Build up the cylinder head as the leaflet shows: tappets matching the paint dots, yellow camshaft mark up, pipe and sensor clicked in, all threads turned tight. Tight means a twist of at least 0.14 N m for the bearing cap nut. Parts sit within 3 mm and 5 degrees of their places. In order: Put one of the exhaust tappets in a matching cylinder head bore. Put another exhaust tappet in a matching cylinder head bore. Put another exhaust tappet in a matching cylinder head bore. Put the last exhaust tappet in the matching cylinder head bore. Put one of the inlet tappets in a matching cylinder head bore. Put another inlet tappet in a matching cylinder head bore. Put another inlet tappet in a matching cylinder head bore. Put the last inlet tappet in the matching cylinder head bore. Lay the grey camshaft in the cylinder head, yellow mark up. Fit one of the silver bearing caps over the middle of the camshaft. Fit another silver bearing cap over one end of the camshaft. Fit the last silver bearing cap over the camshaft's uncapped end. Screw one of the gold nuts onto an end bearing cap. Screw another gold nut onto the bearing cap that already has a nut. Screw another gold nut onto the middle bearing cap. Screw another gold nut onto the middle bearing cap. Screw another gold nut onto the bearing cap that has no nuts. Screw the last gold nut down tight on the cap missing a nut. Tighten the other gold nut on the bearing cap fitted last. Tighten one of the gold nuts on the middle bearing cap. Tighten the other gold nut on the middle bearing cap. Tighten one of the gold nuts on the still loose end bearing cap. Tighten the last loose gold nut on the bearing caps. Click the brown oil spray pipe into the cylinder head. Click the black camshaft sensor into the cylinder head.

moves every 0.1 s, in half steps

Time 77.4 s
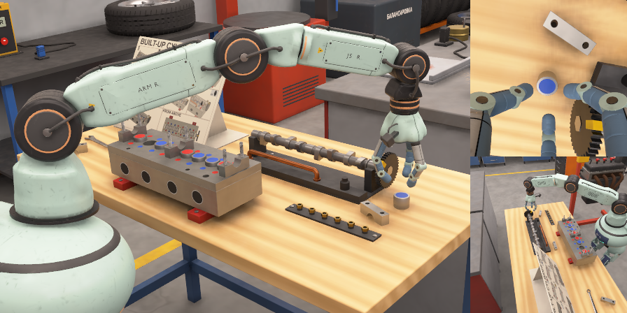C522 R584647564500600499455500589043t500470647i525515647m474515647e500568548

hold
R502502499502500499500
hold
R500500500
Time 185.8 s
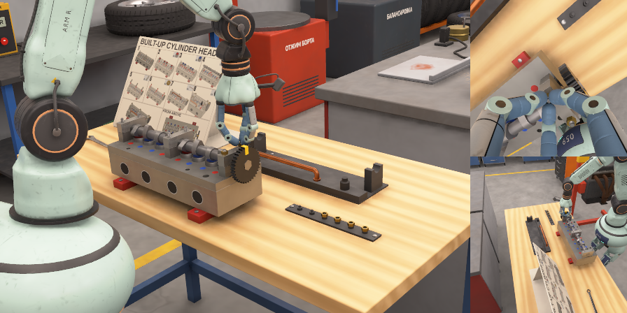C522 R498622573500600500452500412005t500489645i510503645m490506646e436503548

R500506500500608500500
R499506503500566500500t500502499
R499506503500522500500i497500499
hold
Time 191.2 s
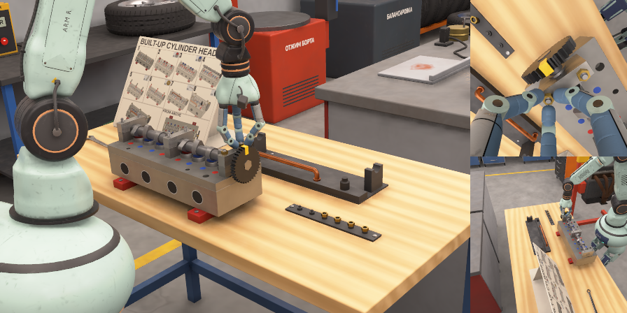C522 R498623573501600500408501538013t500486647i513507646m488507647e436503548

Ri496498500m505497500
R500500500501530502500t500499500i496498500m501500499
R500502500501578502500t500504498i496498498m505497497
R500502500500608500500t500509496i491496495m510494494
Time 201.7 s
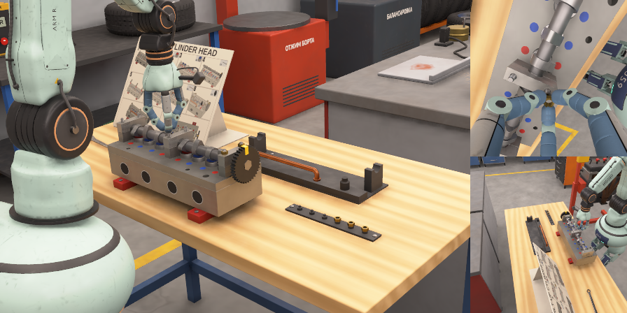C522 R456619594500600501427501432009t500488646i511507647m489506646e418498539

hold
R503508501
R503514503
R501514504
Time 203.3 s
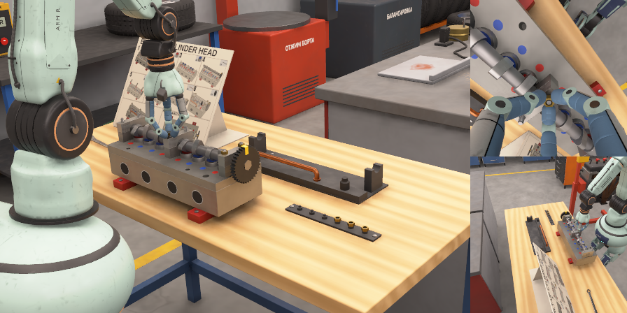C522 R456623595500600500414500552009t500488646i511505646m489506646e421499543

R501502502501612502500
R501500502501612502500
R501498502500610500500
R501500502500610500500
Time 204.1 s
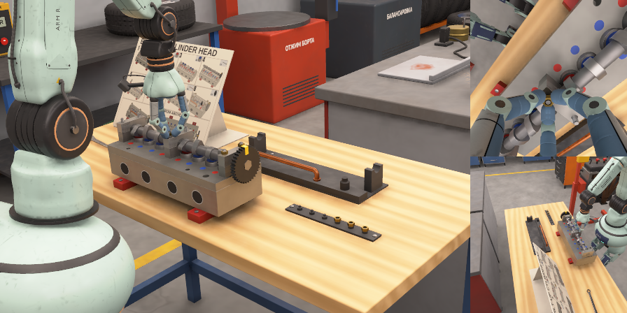C522 R456623595501600500560499580009t500487647i511505647m489506647e420499542

R501500502501610502500
R500500500501610502500
R500500500501610502500
R500500500500608500500
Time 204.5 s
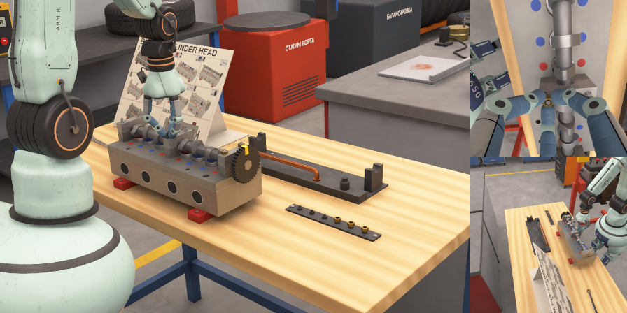C522 R456623595500600500600500508009t500487646i510506647m488506647e421499543

R500498500500608500500
R501500502503608501500m506495496
R501500502503610501500
R498500501501610502500i495498497m504489495
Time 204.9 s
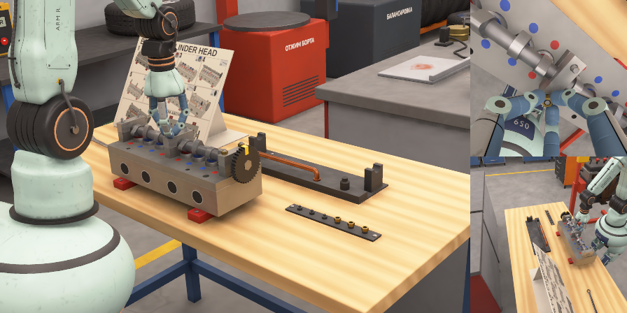C522 R456623595500600501574500432010t500487647i509506646m491511647e420499542

R498500501501610502500
R498500501500608500500
R498500501500608500500
R501500502500610500500m506496497
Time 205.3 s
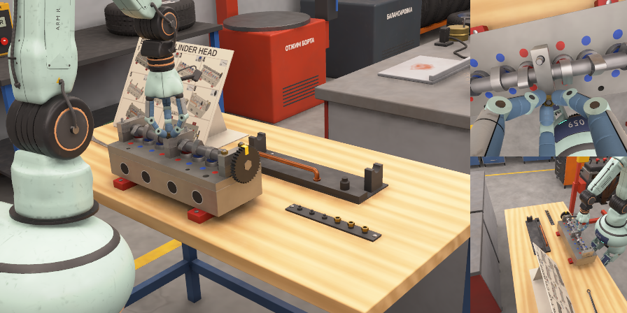C522 R456623595500600500499500400009t500488646i510507646m488504646e420499542

R501498502501602502500
R498498501500562500500
R500500500500522500500
Ri494496497m506496497
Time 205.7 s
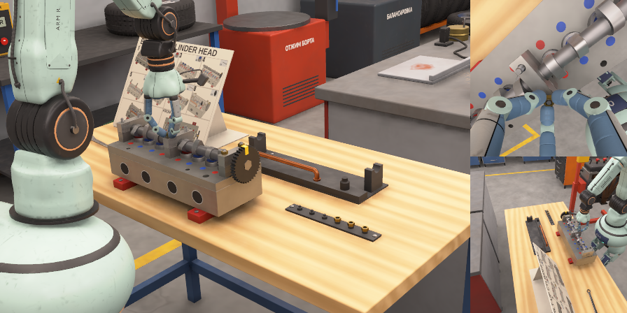C522 R456623595500600500462500408009t500488646i511507646m488505646e420499542

hold
Rt500504499i495497498m505497498
Rt500501499i498499499m502499499
Rt500499500i501501500m499500500
Rt500497500i503502500m497501500
Rt500496500i503502500m497502500
hold
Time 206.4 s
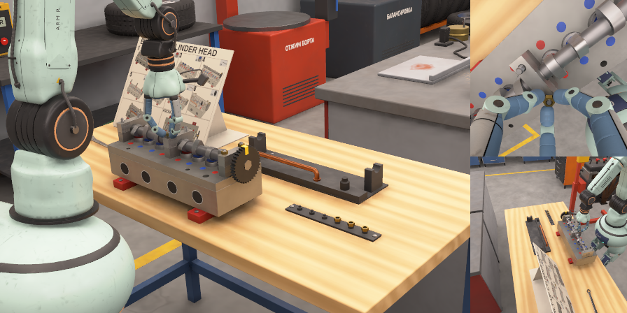C522 R456623595500600500462500407015t500485646i513508647m486506646e420499542

Rt500498500i502501500
Rt500499500m500501500
R500500500500492500500t500499500m500501500
R500498500500452500500i501500500m500501500
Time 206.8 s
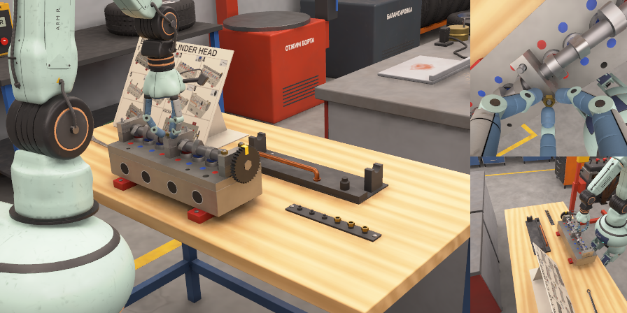C522 R456623595500600500469500405019t500483646i515509647m485508647e421499543

R500496500499408498500
R500498500499388498500m500501500
R500500500500382500500
R500500500500382500500
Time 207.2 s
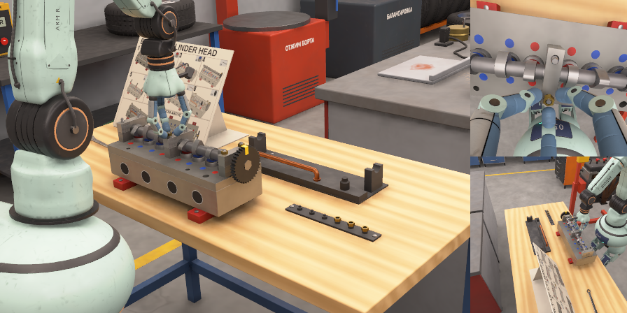C522 R456622595500600500551500414019t500482646i515509647m485509647e420499542

R500500500500382500500
R500500500499384498500
R500500500499382498500
R500500500500384500500
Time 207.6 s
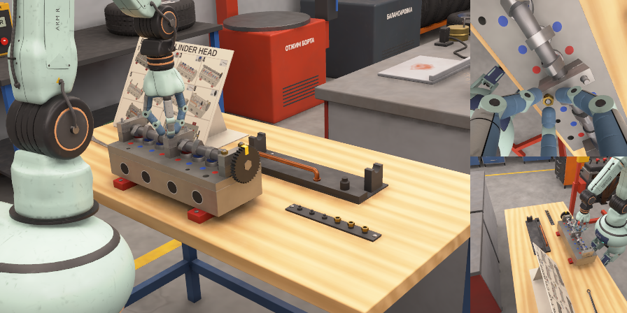C522 R456622595501600500599499486019t500482646i515509647m485509647e420499542

R500500500500384500500
R500500500499386498500
R500500500499384498500
R500500500498384501500
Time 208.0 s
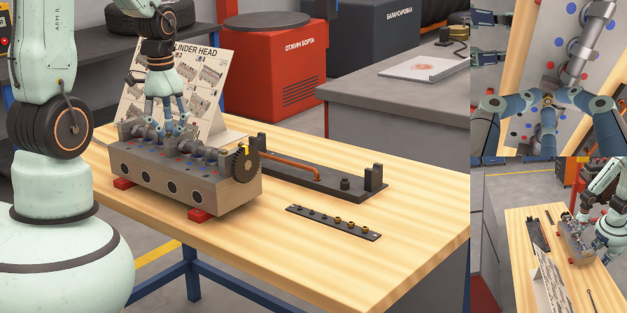C522 R456622595501600501574499567019t500482646i515509647m485509647e420499542

R500500500498382501500
R501500502499382498500
R500500500499382498500
R500500500500384500500
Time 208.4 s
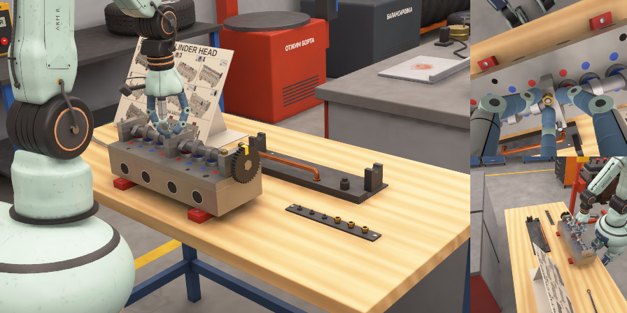C522 R456622595500600500493500600019t500482646i515509647m485509647e420499542

R500500500500384500500
R500500500499384498500
R500500500499382498500
R500500500499384498500
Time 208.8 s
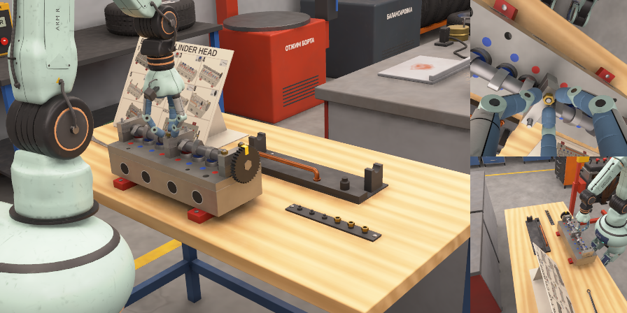C522 R456622595500600500418500558019t500482646i515509647m485509647e420499542

R500500500500384500500
R500500500500384500500
R500500500499390498500
R500500500499432498500
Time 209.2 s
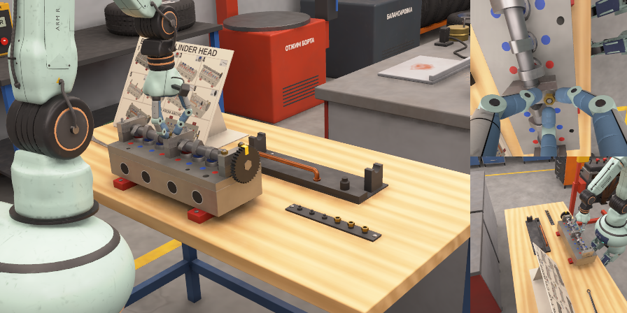C522 R456622595500600500402500480019t500482646i515509647m485509647e420499542

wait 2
R500500500500500500500
hold
Rt500505500i496497500m504497500
hold
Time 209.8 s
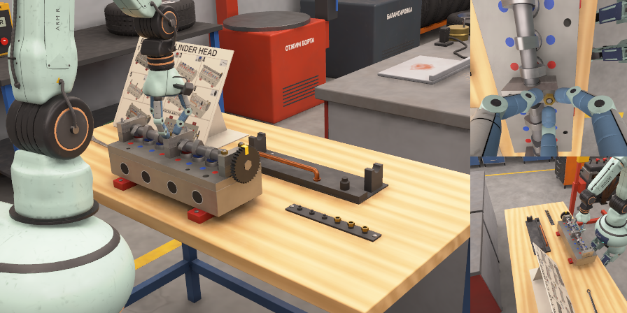C522 R456622595500600500403500476015t500485647i514508647m486508647e420499542

R497502499t500505500i496497500m504497500
Rt500502499i496498498m504498498
R499500498500508500500t500503498i496498497
R500500500500550500500t500505498i495498498m504498498
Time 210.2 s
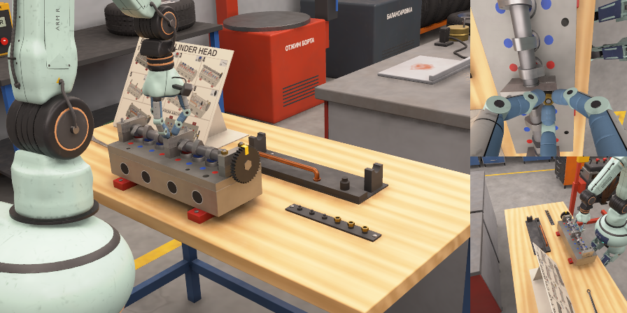C522 R456622595501600500401501484010t500487646i511506646m489506646e420499542

R500500500501594502500i496498499
R500500500501612502500t500504499
R500500500500618500500m503497498
R498500501500616500500t500504498m504496498
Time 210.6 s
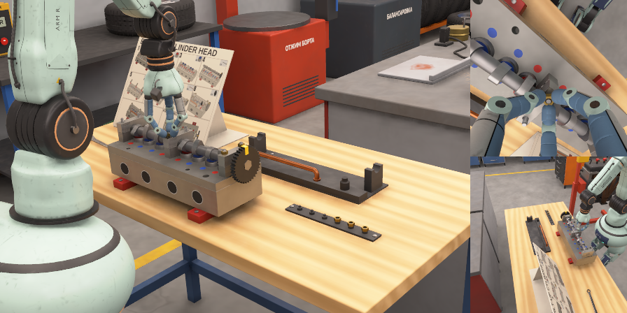C522 R456622595501600500423500563009t500487647i511506647m489506646e420499542

R498500501501618502500i495498498
R500500500501618502500
R500500500501618502500i496498498
R500500500501616502500
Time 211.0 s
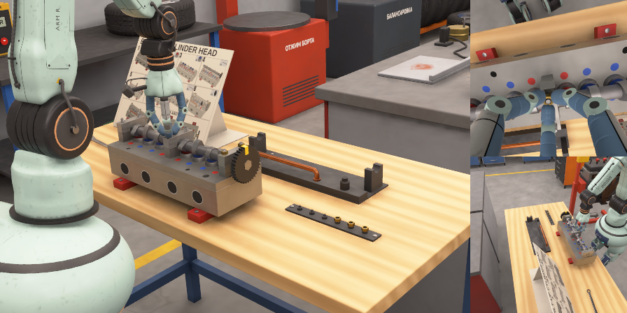C522 R456622595500600500501500600009t500487646i511506647m489506647e420499542

R500500500500618500500
R498500501500616500500
R498500501501616502500
R500500500501614502500
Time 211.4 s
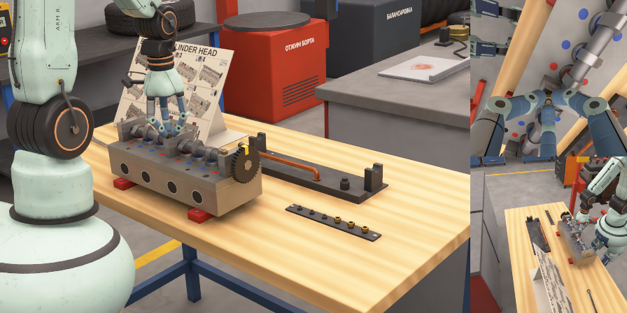C522 R456622595500600500578500562009t500488646i511506646m489506647e420499542

R500502500500616500500
R500500500500618500500
R500500500502616499500
R500500500502616499500
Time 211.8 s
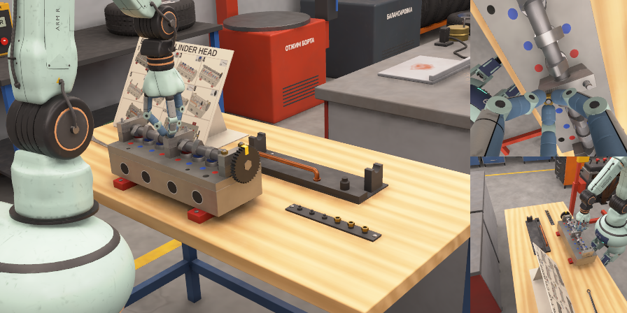C522 R456622595501600500598499478009t500488646i511506647m489506647e420499542

R498500501501618502500
R498500501501616502500
R500500500500614500500
R500500500500616500500i496498498m504495497
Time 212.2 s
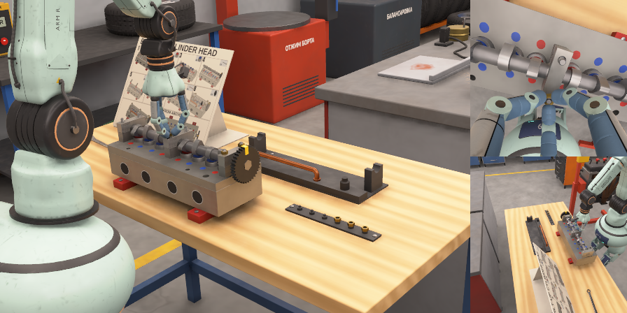C522 R456622595500600500545500411009t500488646i511506647m489506647e420499542

R500500500501618502500
R500500500501618502500
R498500501500608500500
R498502501500566500500
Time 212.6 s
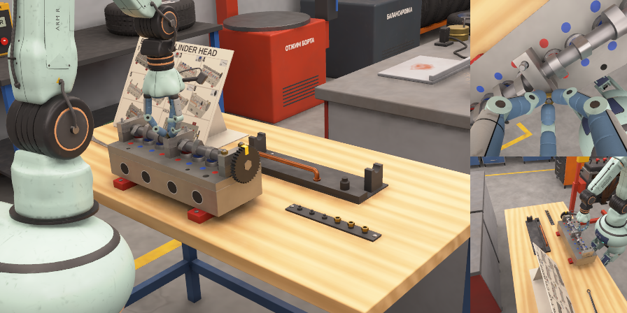C522 R456622595500600500465500406008t500488646i512506647m490505646e420499542

R500502500500522500500
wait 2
Rt500503499i496499498m503498499
Rt500501500i499500500m501499500
Rt500499500i501501500m499500500
Rt500497500i503502500m497501500
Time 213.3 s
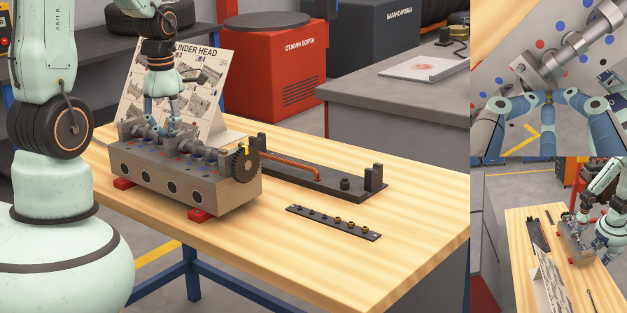C522 R456622595500600500461500408010t500487647i512507647m489505646e420499542

Rt500496500i503502500m497502500
R500500500
Rt500498500i502501500m498502500
hold
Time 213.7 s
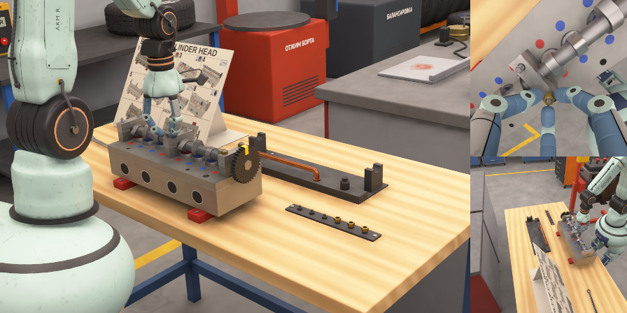C522 R456622595500600500461500408018t500483646i515509647m486508646e420499542

R500500500500492500500t500499500
R500500500500450500500m499501500
R500500500499406498500
R500500500499388498500
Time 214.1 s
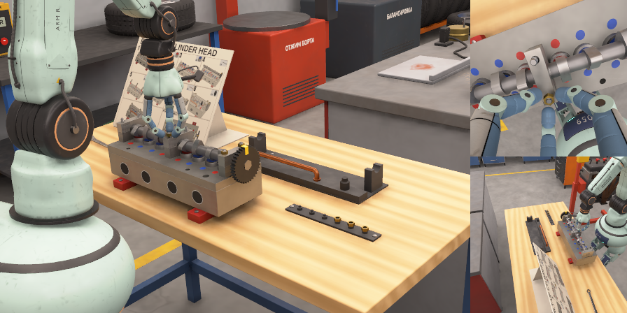C522 R456622595501600500508500400019t500482646i516509647m485509646e420499542

R500500500500384500500
R500500500500384500500
R500500500500384500500
R500500500500384500500
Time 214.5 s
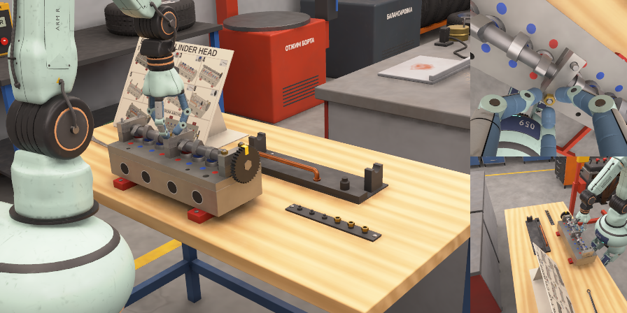C522 R456622595500600500582500443020t500482646i516509647m484509646e420499542

R500500500499384498500
R500500500499382498500
R500500500500384500500
R500500500500386500500
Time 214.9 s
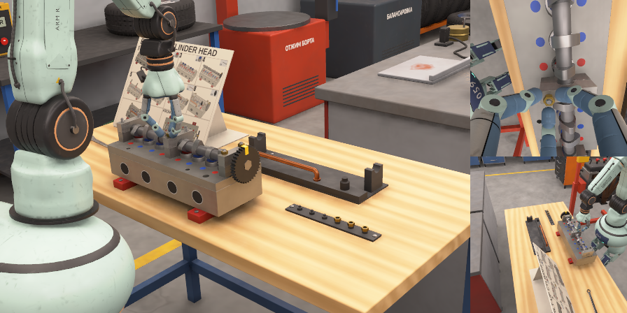C522 R456622595500600501596500528020t500482646i516509647m484509646e420499542

R500500500500384500500
R500500500499384498500
R500500500499384498500
R500500500497384499500
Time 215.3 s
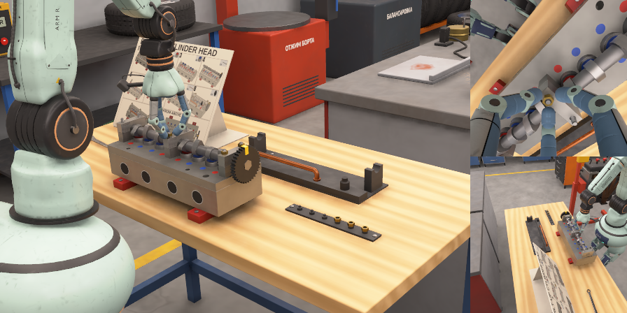C522 R456622595501600501539499592020t500482646i516509647m484509646e420499542

R500500500498384501500
R500500500500382500500
R500500500499386498500
R500500500499384498500
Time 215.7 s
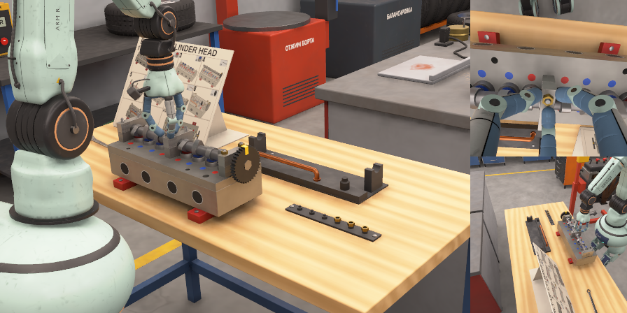C522 R456622595501600500452500588020t500482646i516509647m484509646e420499542

R500500500500382500500
R500500500500384500500
R500500500499384498500
R500500500499384498500
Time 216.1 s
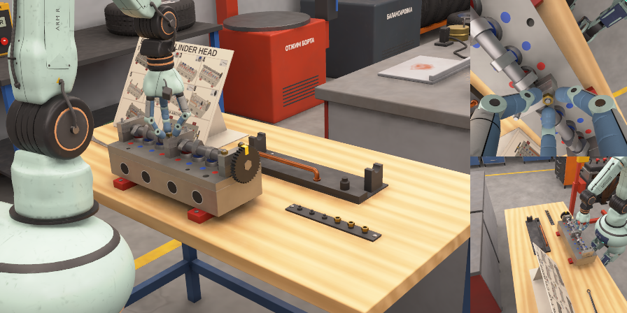C522 R456622595500600500402500519020t500482646i516509647m484509646e420499542

R500500500500390500500
R500500500500432500500
hold
R500500500500496500500
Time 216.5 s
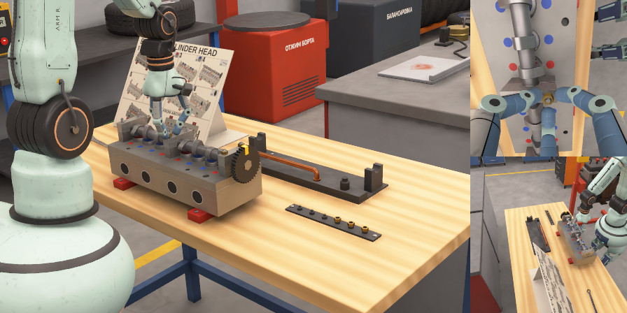C522 R456622595500600500403500478020t500482646i516509647m484509646e420499542

hold
hold
Rt500505500i495498500m504498500
hold
Rt500505500i495497500m504498500
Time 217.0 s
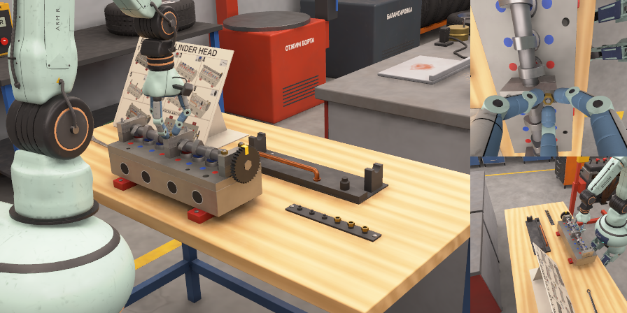C522 R456622595500600500403500477013t500486647i513508647m487507646e420499542

Rt500501500i498499499m501500500
Rt500503498i496498497m503499498
hold
R500500500500508500500t500505498i496497498m504498498
R500500500500550500500m503498499
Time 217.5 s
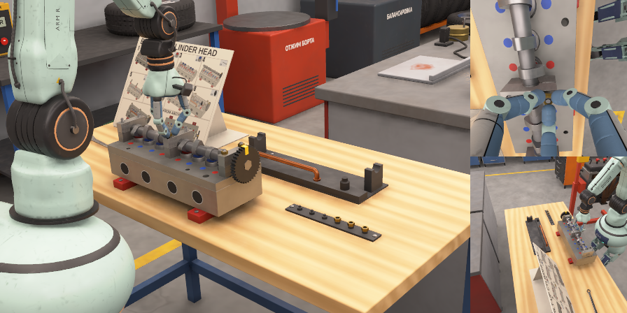C522 R456622595500600500402500480009t500487646i511506646m490506645e420499542

R500500500500594500500
R500500500500612500500m501498500
R500500500500614500500
R500500500501618502500i495498498m502497498
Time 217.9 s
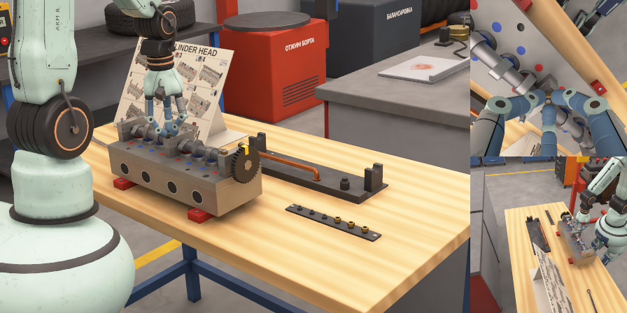C522 R456622595501600500417500555008t500488646i511506646m490507646e420499542

R498502501501616502500m503497498
R500502500500618500500
R500502500500616500500i497499499
R500502500501616502500
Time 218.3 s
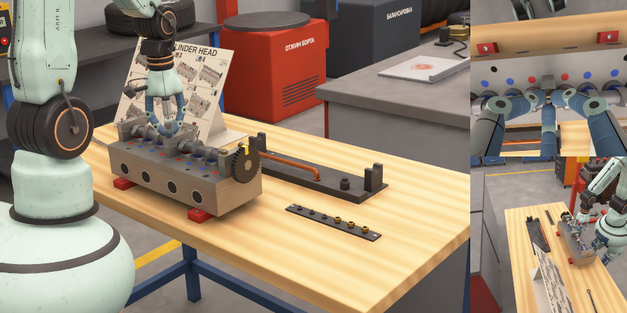C522 R456622595501600500491500600007t500488646i510506646m490506645e420499542

R500502500501616502500
R500502500501618502500
R500502500500618500500
R500502500500618500500
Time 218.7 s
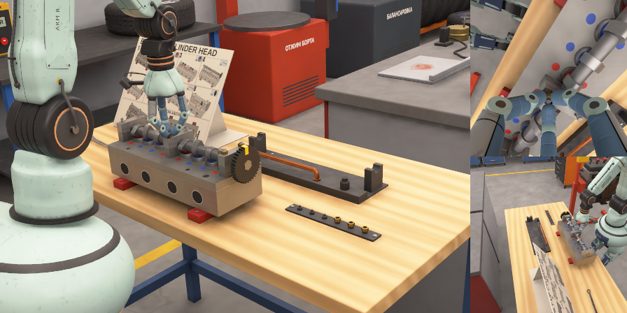C522 R456622595500600500571500570007t500488646i510506646m490506645e420499542

R498502501501618502500
R499500498501616502500
R499502498500616500500
R500502500500616500500i496498498
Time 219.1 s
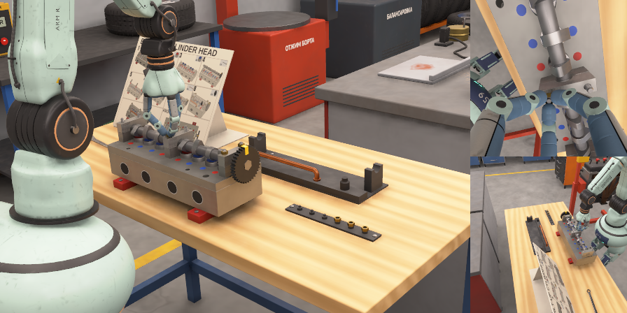C522 R456622595500600500599500489007t500489646i510506646m491506645e420499542

R500502500500618500500
R500502500500616500500i496498498
R500502500501616502500
R500502500503618501500
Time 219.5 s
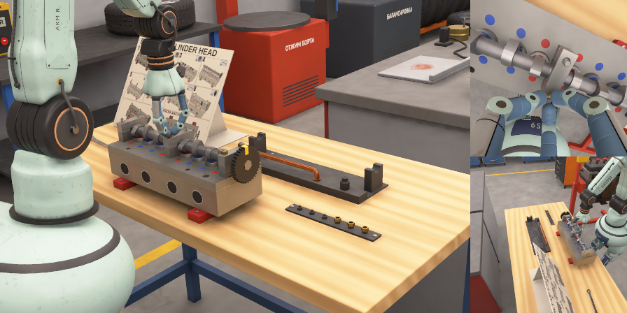C522 R456622595500600500554500416006t500489646i510506646m491506645e420499542

R499502498500618500500
R497502499500618500500
R498504501500610500500
R500504500500566500500
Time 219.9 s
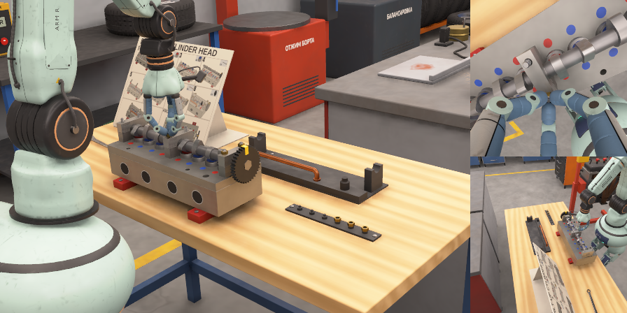C522 R456622595501600501470501405004t500490645i509505645m492505644e420499542

R500504500500524500500
hold
hold
R500500500500500500500
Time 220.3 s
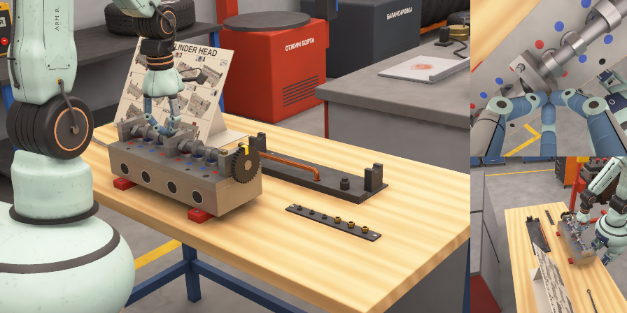C522 R456622595501600501460501408004t500490645i509505645m492505644e420499542

hold
Ri497499499m501500500
hold
R500500500500500500500
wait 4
Rt500499500i499500499m500501500
Rt500495501i503502500m496502501
Rt500492501i507504501m493504501
Rt500492501i508505502m492504502
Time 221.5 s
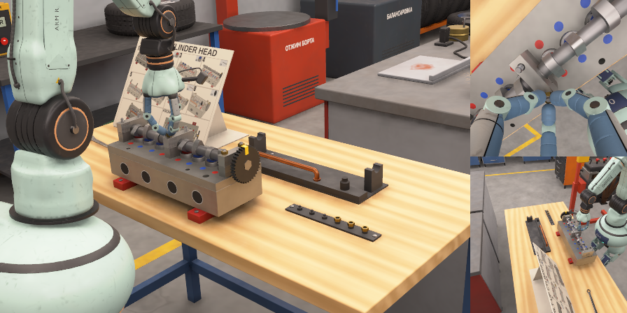C522 R456622595501600501459501409010t500486646i511506645m489506645e420499541

hold
hold
R500486500
R500466500500498500500
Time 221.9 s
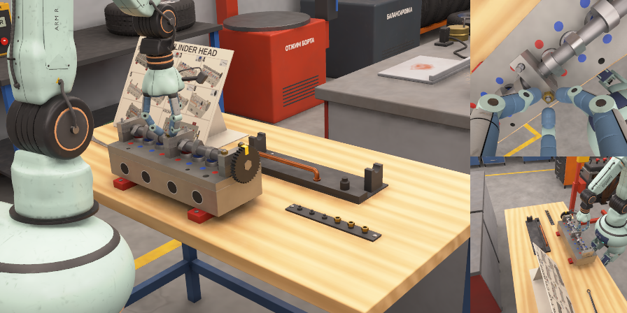C522 R456621595501600501459501409021t500481646i516509647m484509647e419499541

R527468499500490500500
R568488499498478501500
R600508500498470501500
R613522499500466500500
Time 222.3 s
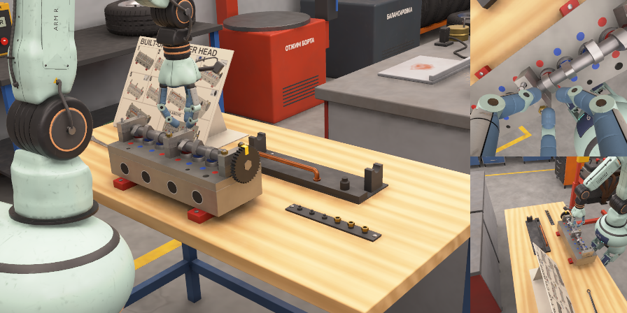C522 R469617594500600500473500404021t500481646i516509647m483509647e422500544

R615528494500464500500
R616528492500462500500
R617528487499462498500
R615530477501462497500
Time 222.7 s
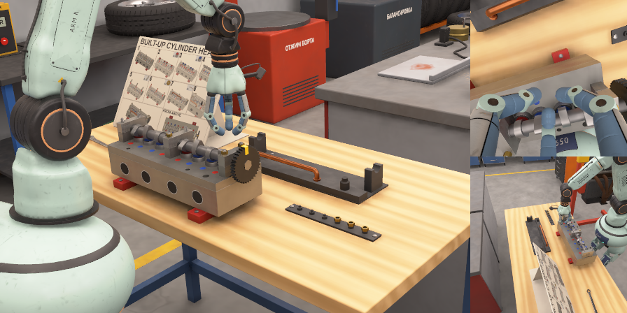C522 R494623593499600500501500400021t500481646i516510647m483509647e438506554

R608532465501462497500
R606532453499460496500
R600530440499460496500
R592530430499460498500
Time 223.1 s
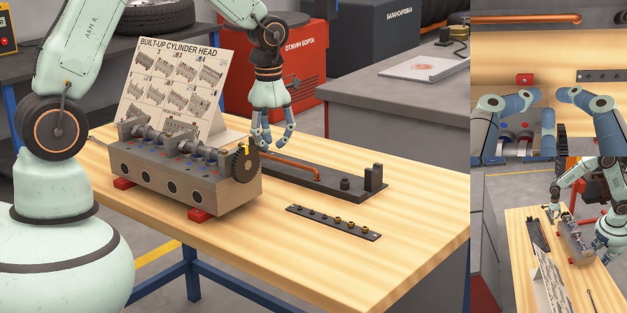C522 R517630583499600500530500405021t500481646i516510647m483509647e454513556

R585530418499462498500
R577530412499464498500
R572528410499464498500
R570528406499464498500
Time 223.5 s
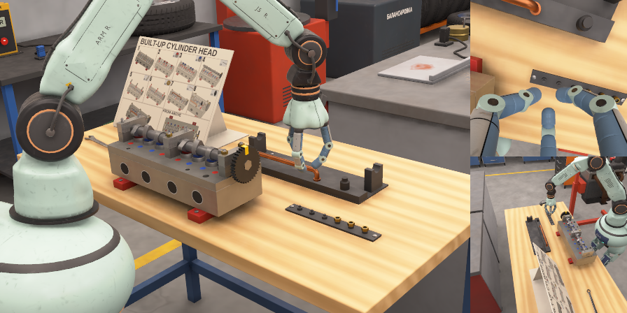C522 R535637563499600500556501417021t500481646i516510647m483509647e467520551

R563534415499466498500
R554546427499472498500
R537550450499480498500
R519548476
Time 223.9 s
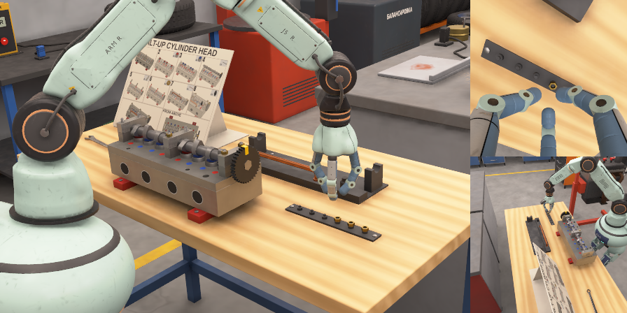C522 R546646548499600500572501431021t500481646i516510647m483509647e478528545

R504532494499498498500
R500514500
hold
hold
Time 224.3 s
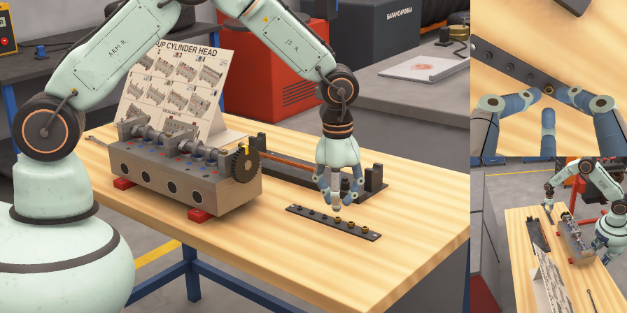C522 R547650547499600500573500432021t500481646i516510647m483509647e481531545

R499520498i499499499m502499499
R499538496t500503499i495497498m505497498
R499542496t500499500i500499500m501500500
R499534498t500503499i497498499m503498499
